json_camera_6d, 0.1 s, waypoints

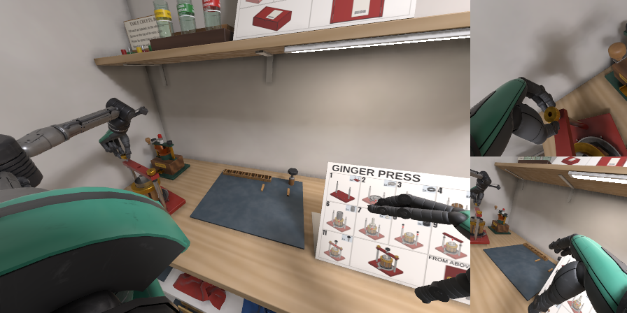R 257 141 245, -44 49 76, -15 -87 47, 96, tips 15 -12 123, 21 106 124, 4 106 125, -13 107 122, -28 104 102. L -469 -6 665, 4 88 47, 94 12 -31, 22, tips 15 -28 124, 24 -65 125, 6 -64 125, -10 -43 56, -22 -42 51. Base. Head 46 26. Camera 526, -5 -87 -48
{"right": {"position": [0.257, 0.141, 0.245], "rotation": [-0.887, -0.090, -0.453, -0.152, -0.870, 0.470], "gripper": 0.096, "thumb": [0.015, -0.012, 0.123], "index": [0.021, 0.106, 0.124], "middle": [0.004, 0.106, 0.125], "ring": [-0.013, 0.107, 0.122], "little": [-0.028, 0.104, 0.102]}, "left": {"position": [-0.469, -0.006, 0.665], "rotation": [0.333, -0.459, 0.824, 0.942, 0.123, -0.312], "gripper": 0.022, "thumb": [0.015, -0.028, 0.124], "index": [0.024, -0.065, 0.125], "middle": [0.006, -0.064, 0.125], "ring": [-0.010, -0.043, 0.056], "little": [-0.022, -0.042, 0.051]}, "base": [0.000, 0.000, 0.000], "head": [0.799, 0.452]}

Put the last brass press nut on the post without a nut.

{"right": {"position": [0.257, 0.141, 0.245], "rotation": [-0.889, -0.093, -0.448, -0.147, -0.870, 0.472], "gripper": 0.096, "thumb": [0.015, -0.012, 0.123], "index": [0.021, 0.106, 0.124], "middle": [0.004, 0.106, 0.125], "ring": [-0.013, 0.107, 0.122], "little": [-0.028, 0.104, 0.102]}, "left": {"position": [-0.468, -0.001, 0.668], "rotation": [0.338, -0.470, 0.815, 0.940, 0.121, -0.320], "gripper": 0.007, "thumb": [0.016, -0.039, 0.121], "index": [0.023, -0.058, 0.123], "middle": [0.006, -0.058, 0.123], "ring": [-0.010, -0.043, 0.056], "little": [-0.021, -0.040, 0.052]}, "base": [0.000, 0.000, 0.001], "head": [0.780, 0.443]}
